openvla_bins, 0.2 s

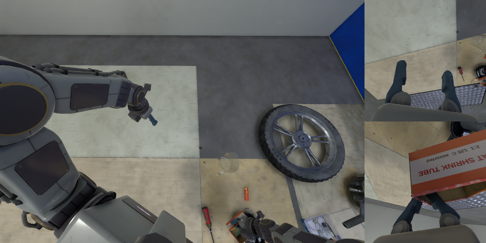R 254 494 669, -46 42 79, 64 77 -4, 0. L -149 -16 568, 0 36 93, 86 47 -18, 72. Base. Camera 1026, 0 -36 -93

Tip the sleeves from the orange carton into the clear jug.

135 91 134 142 135 141 2 128 128 128 128 128 128 255 128 128 128
